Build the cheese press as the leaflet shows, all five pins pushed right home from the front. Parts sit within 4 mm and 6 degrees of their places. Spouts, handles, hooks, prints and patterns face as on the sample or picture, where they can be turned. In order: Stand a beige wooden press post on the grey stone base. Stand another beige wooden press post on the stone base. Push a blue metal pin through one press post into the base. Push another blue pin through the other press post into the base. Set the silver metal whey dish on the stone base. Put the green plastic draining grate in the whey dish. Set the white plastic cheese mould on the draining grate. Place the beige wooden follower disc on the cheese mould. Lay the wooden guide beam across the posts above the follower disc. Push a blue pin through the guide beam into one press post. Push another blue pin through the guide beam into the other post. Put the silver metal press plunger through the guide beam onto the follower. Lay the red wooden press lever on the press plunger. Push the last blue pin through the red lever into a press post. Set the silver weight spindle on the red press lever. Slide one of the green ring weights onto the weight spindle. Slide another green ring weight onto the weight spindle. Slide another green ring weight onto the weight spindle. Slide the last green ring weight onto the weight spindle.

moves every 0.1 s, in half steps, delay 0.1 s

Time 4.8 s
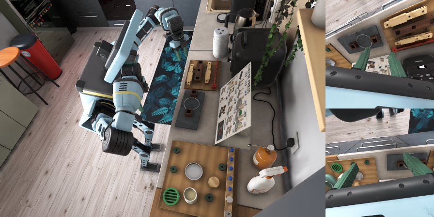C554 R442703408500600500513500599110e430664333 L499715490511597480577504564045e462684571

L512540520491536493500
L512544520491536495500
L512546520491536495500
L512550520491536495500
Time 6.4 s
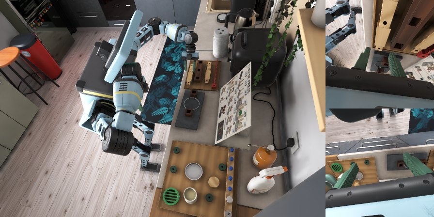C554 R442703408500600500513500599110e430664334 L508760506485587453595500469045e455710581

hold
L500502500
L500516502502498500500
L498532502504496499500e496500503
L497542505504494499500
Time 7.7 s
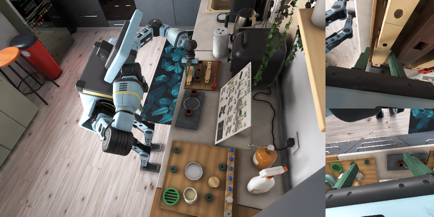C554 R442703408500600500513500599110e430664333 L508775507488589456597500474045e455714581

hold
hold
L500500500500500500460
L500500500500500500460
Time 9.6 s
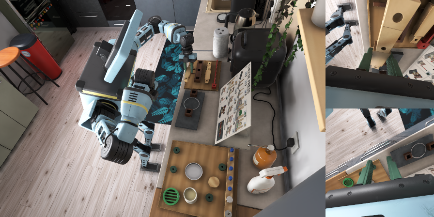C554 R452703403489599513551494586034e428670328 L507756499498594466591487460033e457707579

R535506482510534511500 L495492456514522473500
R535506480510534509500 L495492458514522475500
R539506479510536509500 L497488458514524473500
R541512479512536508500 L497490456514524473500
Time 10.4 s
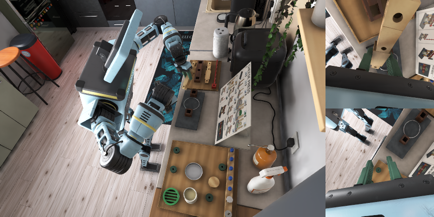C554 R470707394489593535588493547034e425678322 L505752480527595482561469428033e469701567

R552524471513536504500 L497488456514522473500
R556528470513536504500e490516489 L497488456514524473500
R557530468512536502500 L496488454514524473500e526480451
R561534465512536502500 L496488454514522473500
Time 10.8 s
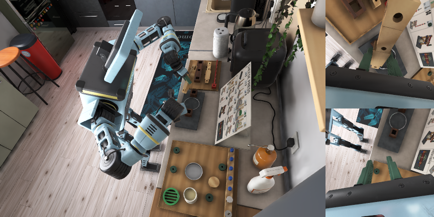C554 R482713388496588547598493521034e423683319 L504750471543589486541466415033e475698558

R563536463512534500500 L496484454516522473500
R564542461512534500500 L496486454516524475500
R568544460512536500500 L496486454514524475500
R570548458512536498500 L494488454514522473500
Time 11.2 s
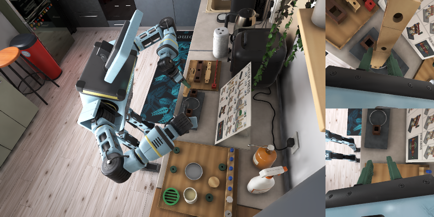C554 R496721380508584554600494495034e423689317 L503747461558581487519471406033e480694546

R574552455513536496500 L494486454514522473500
R575556453513536496500e508526499 L494486452514522473500
R577558453513536496500e512524502 L496486452514524473500
R579558452513536496500e517524505 L496486452514524473500
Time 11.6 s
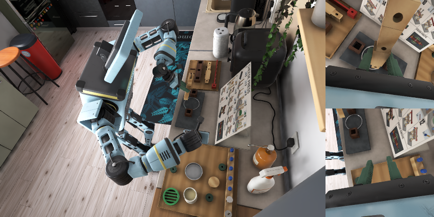C554 R512732371525577558594494468034e424695316 L502744450570569484498479402033e484691535

R577558453513534496500 L494486454514522475500
R579556450513534494500 L494486450514522473500
R577556451511536494500 L493492448514522473500
R577556451512536496500 L492508442512518478500
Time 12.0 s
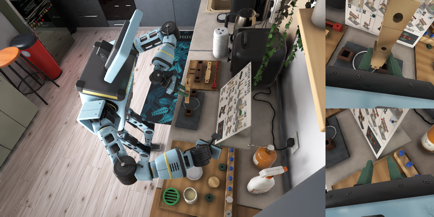C554 R529745360542571557583496444034e429701318 L500741440579556478478492403033e485687523

R572552456513532496500 L492522440508514485500e503506433
R557540466509524494500 L494528450505508493500e500510441
R537526478506516497500 L494526466
R519506491504508497500 L495514485
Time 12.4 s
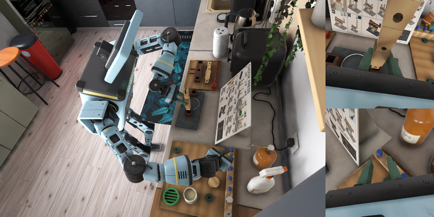C554 R543755351555565552569500428034e435709322 L499745428583550474470500405033e485688509

hold
hold
hold
L502506500
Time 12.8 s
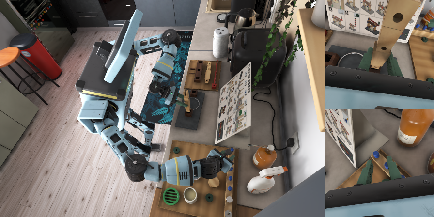C554 R544756351557564552567500426034e437710323 L499747427582550474470500405033e485689507

L504514499502500502500
L502516500
L500514500
L500514500
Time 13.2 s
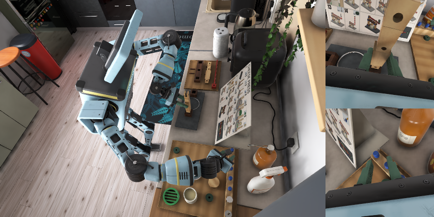C554 R544756351557564552567500426034e436710323 L499749427582551474469501405033e486691506

L500512500
hold
hold
L500500500
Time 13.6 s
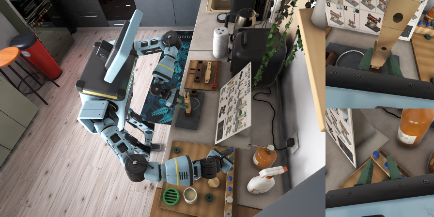C554 R544755351557564552567500426034e436710323 L499751427582551474470501405033e486692506

hold
L500502500
L500514500
L500526500
L500530500
L500522500
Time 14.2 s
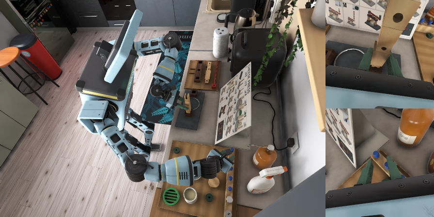C554 R544756351557564552567500426034e436710323 L499755427582551474469501405033e486694505

L498512500
hold
L500502500
hold
L500502500500500502517
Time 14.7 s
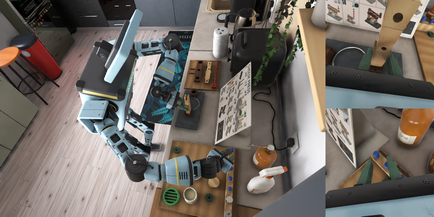C554 R544755351557564552567500426034e436709323 L499757427582551474470501405033e486696504

hold
hold
hold
hold
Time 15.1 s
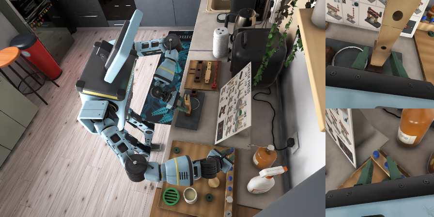C554 R544756351557564552567500426034e436710323 L499758427582551474469501405050e486696504

hold
L487492504
L476482512
L474472537
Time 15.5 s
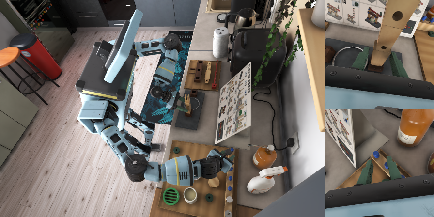C554 R544756351557564552567500426034e436710323 L499757427582551474470501405050e486696504

L485468565500498500500
L498468587499496504500
L508472598498492511496
L511478591499484516500e486472598
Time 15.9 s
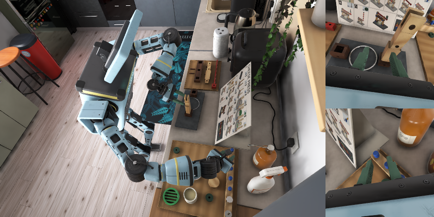C554 R544756351557564552567500426034e436710323 L495751440582552475471500404050e486691516

L509486578500478522500
L507490568498474527500
L505492564499474529500
L505492564499474529500
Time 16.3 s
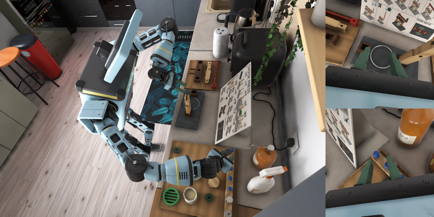C554 R544756351557564552567500426034e436710323 L497747458575564486485495401046e483687535

L504494562499474529500
L506494560497474529500
L506492560496474527500
L508494560496474527500
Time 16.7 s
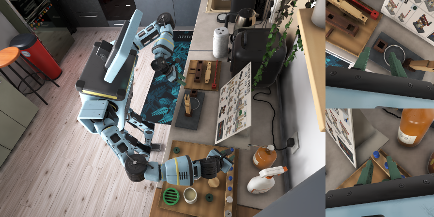C554 R544756351557564552567500426034e436710323 L498745472561579498506493400046e478686548

L509496555496474527500
L513500553494474527500
L517502550492476528500e475506543
L520506545490476528500
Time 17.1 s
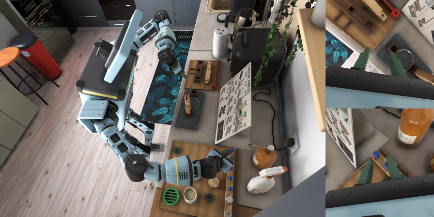C554 R544756351557564552567500426034e436710323 L500744484544590505527492404046e472687559

L521506543490474526500
L525510538488474526500
L528512536488474524500
L534514533488474522500
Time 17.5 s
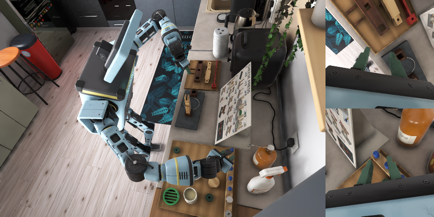C554 R544756351557564552567500426034e437709323 L505746493523597504546492412046e468690566

L535516529485474521500
L538518524483476521500
L542522521481474521500
L546524519481474519500
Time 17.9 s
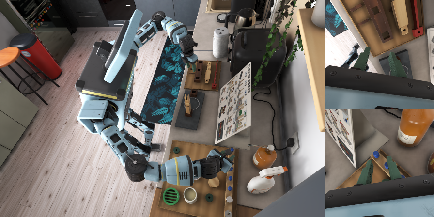C554 R544756351557564552567500426034e437709323 L512749499506600496563493423046e467695568

L549526516481474517500
L549528514481476517500
L549528512481476517500e512518488
L551526512481474517500
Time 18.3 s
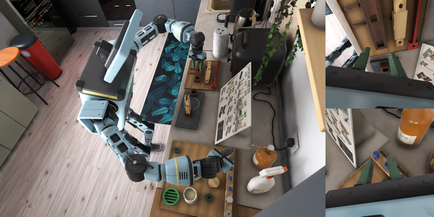C554 R544756351557564552567500426034e436709323 L523755503494598481578493438046e469700567

L553524511479474518500
L553526511479474518500
L551526514481474517500
L540520511484480515500
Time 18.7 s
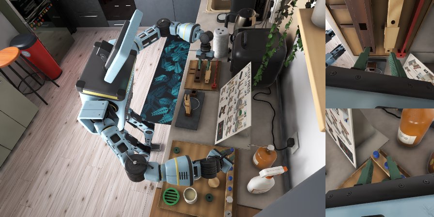C554 R544755351557564552567500426034e436710323 L534760505486592464589496455046e473705562

L527512506489486510500
L515508504
L504502501498498500500
hold
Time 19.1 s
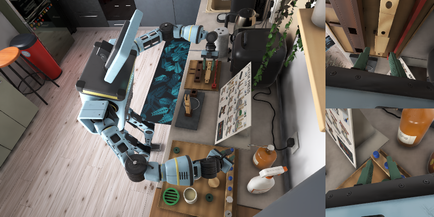C554 R544756351557564552567500426034e436710323 L540764507483587454594500465046e476710558

L500500500
hold
L499500494502496500500
L496498490502490498500
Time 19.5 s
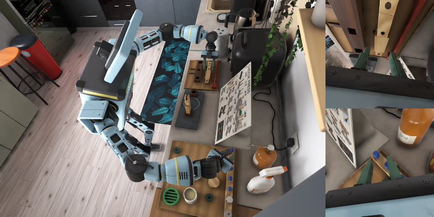C554 R544756351557564552567500426034e436710323 L540764507483587454594500466046e476710558

L496496488500488498500
L496496490500490498500
L497496492
L497498496500498500500
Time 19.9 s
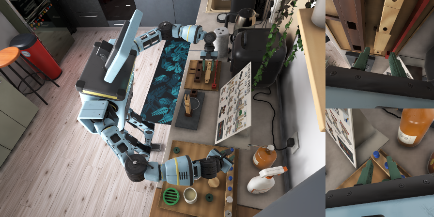C554 R544755351557564552567500426034e436710323 L539763504488588453596499473046e475709560

L500500500
hold
hold
hold
L502514502504500499500
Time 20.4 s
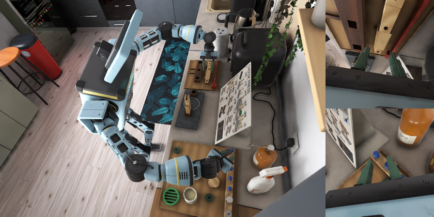C554 R544756351557564552567500426034e436710323 L539763504488588453596499473046e474709561

L502526502506500499500e505500493
L502534502506500499500
L503534504506500497500
L500538502
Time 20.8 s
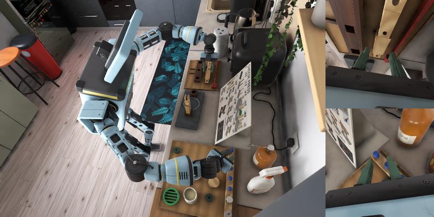C554 R544755351557564552567500426034e436709323 L540767505489589456596499473046e475709560

L500532500502500500500
L500528500
L500522500
L500512500
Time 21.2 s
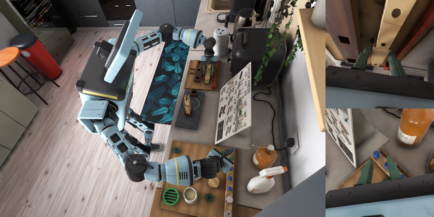C554 R544756351557564552567500426034e436710323 L540774505489590458596499473046e475713559

hold
hold
L498500500500500500460
L500500500500500500460
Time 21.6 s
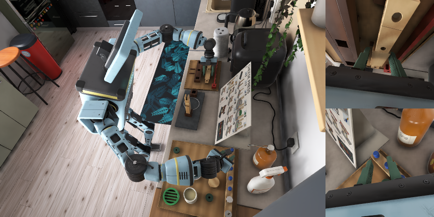C554 R544755351557564552567500426034e436709323 L540776505489590458596499473046e475713559

L500500500500500500460
L500500500500500500490
L500500500500500500490
L500500500500500500490
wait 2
L500484500
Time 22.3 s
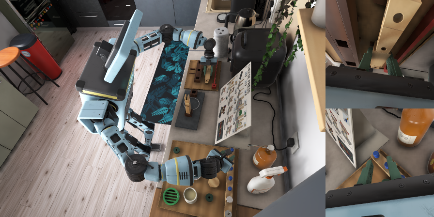C554 R544756351557564552567500426034e436710323 L540776505489590458596499473033e475713559

L500464500
L500434498502500498500e495464509
L495416497503504493500e496454511
L490422491506512487500
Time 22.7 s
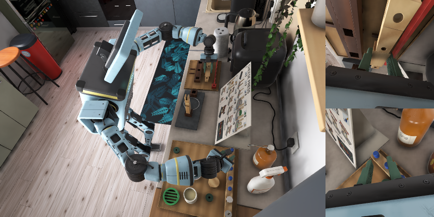C554 R544756351557564552567500426034e437710323 L540766505490590459596498473033e475710560

L486446486511518480500
L483470483514522477500
L483484483514524475500
L483492483514524473500
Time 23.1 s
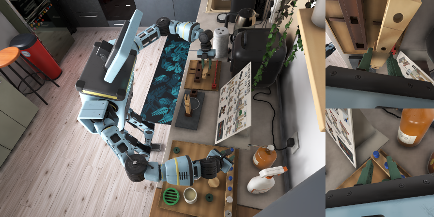C554 R544756351557564552567500426034e436710323 L537756502499595467590487459033e472702563

L483490483514522473500
L481490481514522475500
L483490481514522475500e491480508
L483490481514522475500
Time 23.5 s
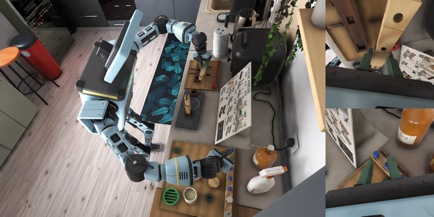C554 R544755351557564552567500426034e436710323 L533754498513596477578475442033e470700566

L485488480514522475500
L483490483514524475500
L483488481514524473500
L483490481514522473500
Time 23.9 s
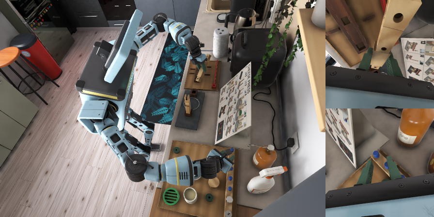C554 R544756351557564552567500426034e437709323 L529751494528594483561469427033e469697567

L483488481514522475500
L483488481514522475500
L483488481514522475500
L483488481514522475500
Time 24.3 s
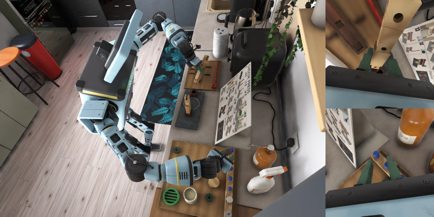C554 R544756351557564552567500426034e437709323 L525749490544589487541467415033e468695568

L482486479514524473500
L484488478514524473500e500488498
L484488478514522475500
L482486479514522475500
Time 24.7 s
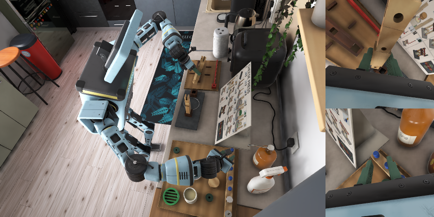C554 R544756351557564552567500426034e437710323 L522747486557581487522470407033e468693567

L482486479514522475500
L480488477514522475500
L482486477514522473500
L482486477514524473500
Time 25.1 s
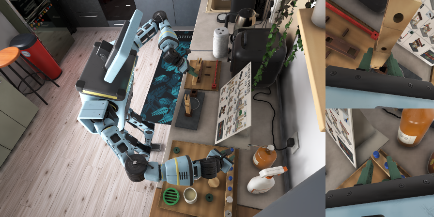C554 R544755351557564552567500426034e436710323 L518744480570569484499479402033e469692566

L482488479514524475500
L480488477514522475500
L479492473514520475500
L481508461510518478500
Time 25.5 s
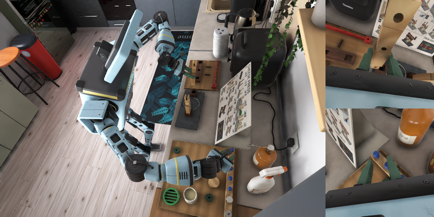C554 R544755351557564552567500426034e436710323 L514741475579557478479492403033e470692564

L484522454508514485500
L489528459505508491500e531510452
L495524470
L497516484
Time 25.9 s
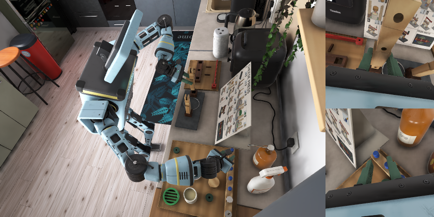C554 R544756351557564552567500426034e436710323 L511745467583550474470500405033e476694556

hold
hold
hold
L506504499502502502500
L510510498505502503500
